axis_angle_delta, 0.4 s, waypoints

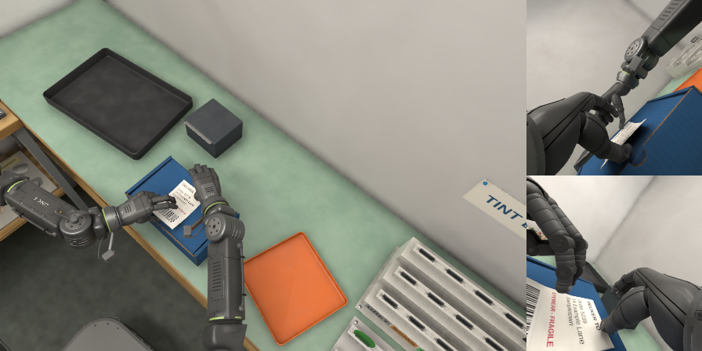R 624 -35 111, 22 56 -80, 50 64 59, 41, tips 9 13 104, 18 67 105, 3 66 105, -10 64 102, -24 69 92. L 519 -31 111, 64 -32 -70, -63 32 -71, 46, tips 15 -9 104, 20 -68 105, 6 -68 105, -8 -34 55, -18 -33 50. Base. Camera 318 -402 981, 44 24 -87, 59 -81 7

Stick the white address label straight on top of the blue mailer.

right position: -2.3 -5.7 4.8; rotation: -0.80 0.59 -0.09 0.3; gripper: 6.1; thumb: -0.1 -1.4 -0.1; index: 0.0 0.1 0.0; middle: 0.0 0.2 0.0; ring: 0.0 0.5 0.0; little: 0.1 0.2 0.0
left position: -1.3 5.8 4.9; rotation: 0.35 0.93 0.08 0.3; gripper: 6.5; thumb: -0.1 1.4 -0.2; index: 0.0 0.0 0.0; middle: 0.0 0.0 0.0; ring: 0.0 0.0 0.0; little: 0.0 0.0 0.0
base: 0.0 0.0 0.0
